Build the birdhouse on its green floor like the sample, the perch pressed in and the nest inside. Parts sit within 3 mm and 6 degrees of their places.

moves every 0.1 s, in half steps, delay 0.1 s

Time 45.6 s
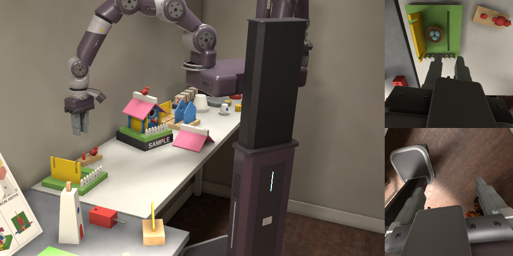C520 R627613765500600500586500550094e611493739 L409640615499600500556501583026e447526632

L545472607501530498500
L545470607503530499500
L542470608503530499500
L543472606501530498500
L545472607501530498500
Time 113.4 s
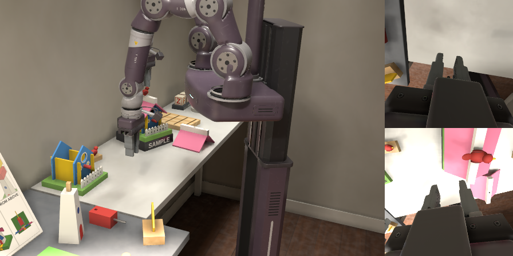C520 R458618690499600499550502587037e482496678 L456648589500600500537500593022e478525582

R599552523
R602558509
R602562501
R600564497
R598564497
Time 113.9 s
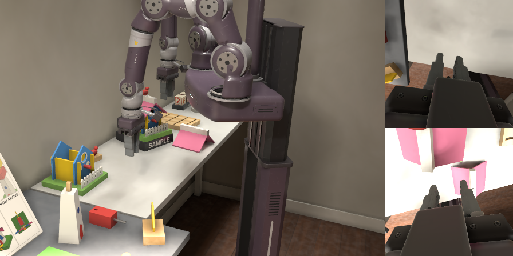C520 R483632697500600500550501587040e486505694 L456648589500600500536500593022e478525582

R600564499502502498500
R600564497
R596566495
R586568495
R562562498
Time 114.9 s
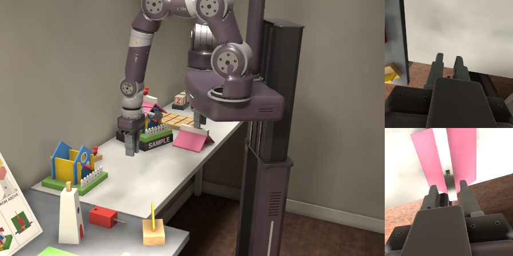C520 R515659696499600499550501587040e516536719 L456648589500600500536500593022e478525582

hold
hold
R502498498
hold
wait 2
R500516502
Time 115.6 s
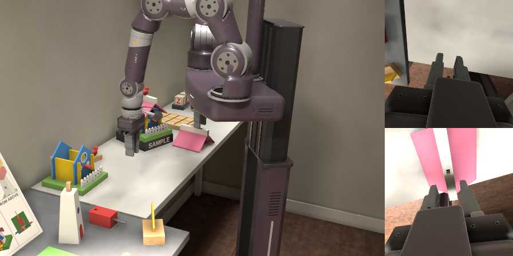C520 R516659696500600500550500586040e516536719 L456648589500600500537500593022e478525582

R500532506
R500540506
R500534502
R500520498
hold
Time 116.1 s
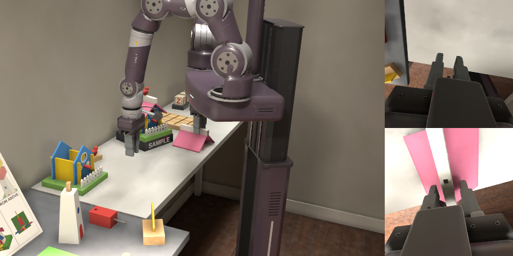C520 R515667697500600499550501586040e516544721 L456648589500600500537500593022e478525582

hold
R502498498502500500460
hold
hold
hold
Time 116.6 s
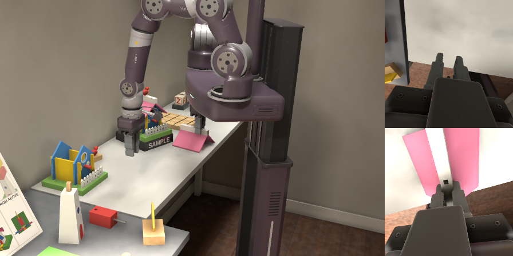C520 R515668697500600500550500586017e516545721 L456648589500600500536500593022e478525582

hold
hold
R498474500 L514500486
R496444500 L531500473
R486414500500500500500 L551498454
R476394495 L566498442
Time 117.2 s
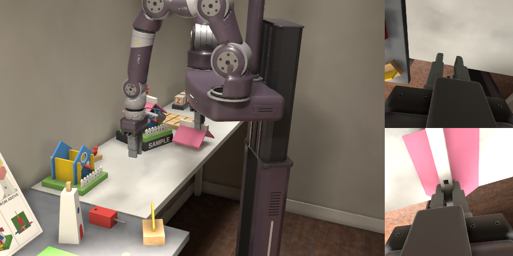C520 R515662698500600501550500586017e515539719 L459649587500600500536500593022e479525580

R468384497 L572500436
R466384499 L568500440e541496459
R464386499 L554500452
R464384499e490384376 L539500467e535500475
R462384499e507396354 L521500483e518500489
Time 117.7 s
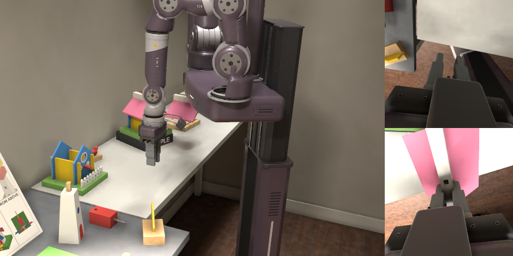C520 R506631697500600501550499586017e506507702 L476648572499600500536500593022e487522571

R462384497e521418351 L508500492e504500496
R460386491
R450390484
R439410466498498500500
R426430446498494502500
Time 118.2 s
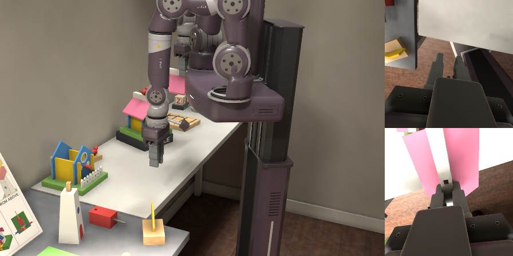C520 R496603695501600501550499586017e511487666 L478649570500600500536500593022e489522569

R418462425498492502500
R415488415496492502500
R415506409496492502500
R415512407496492504500
R417514407496494504500
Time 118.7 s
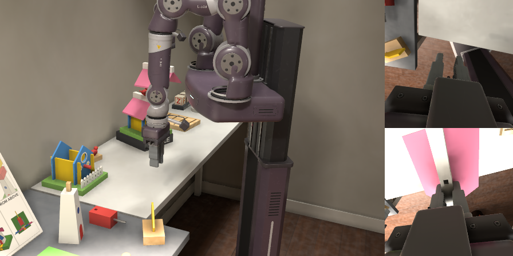C520 R475597676502600502544498590017e514485658 L478649571500600500536500593022e489522569

R419514405496494502500
R421516406496492502500
R421518406496492502500
R421522408498494502500
R423528410498494502500
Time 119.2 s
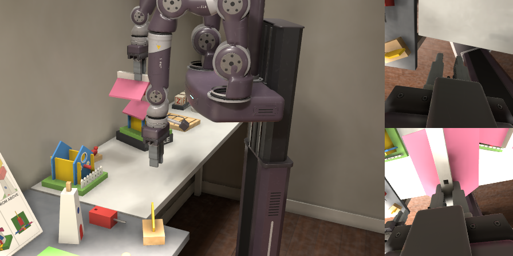C520 R455602653501600501539499592017e496487657 L478649571500600500537500593022e489522569

R427536412
R429542412
R431548414498498502500
R431552416
R433556418
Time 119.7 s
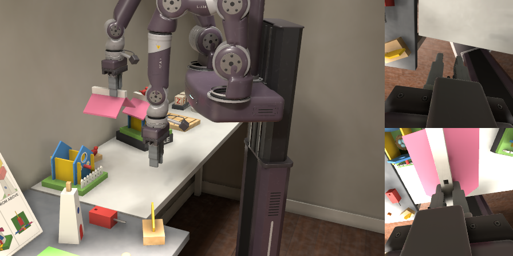C520 R436613631501600501536498593017e476498645 L477649570500600500537500593022e489522569

R435556418
R435556418498500504500
R434556420
R436562424
R440564428
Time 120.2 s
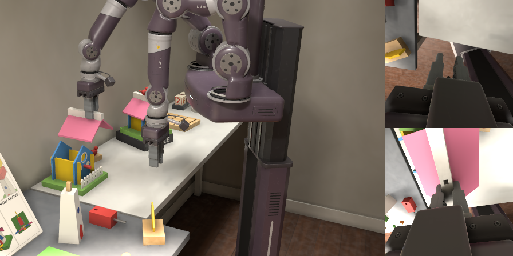C520 R418627611501600501536499593017e460515631 L477649570500600500536500593022e489522569

R456560447
R475548469
R490528486
R498508496500500502500
hold
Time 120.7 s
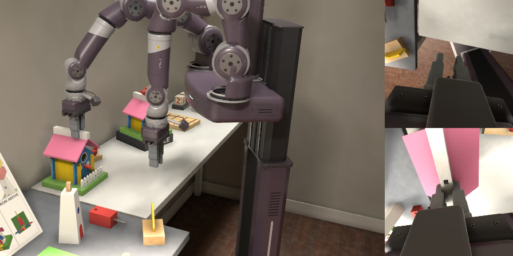C520 R410640601500600501536499593017e452532624 L477649570500600500536500593022e490522569

hold
R500512500
R500526502
R502528502
R502522502500498500500
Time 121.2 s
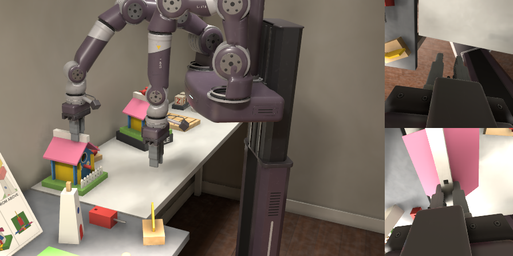C520 R410643601500600501536499593017e452534623 L477649570500600500536500593022e490522569

R504516500
R502510500500500500500
R502504500
hold
hold
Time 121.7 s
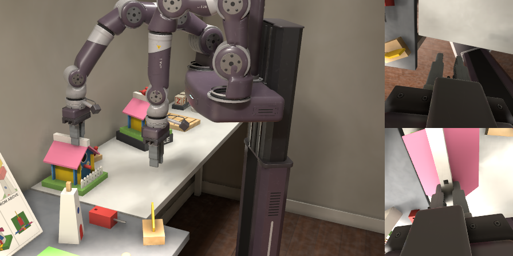C520 R410646601500600501536499593017e451537623 L478649570500600500537500593022e490522569

R502504500500500500523
hold
hold
hold
R504482502498500500500
R502458502
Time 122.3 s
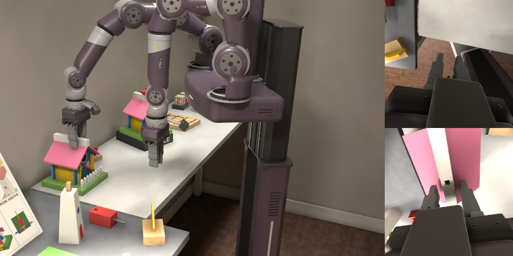C520 R410647601500600501536499593040e451538623 L477649570500600500536500593022e490522569

R501442520498486500500
R504438550500462500500
R508462580500440500500
R509502600502424500500
R509536610502418500500
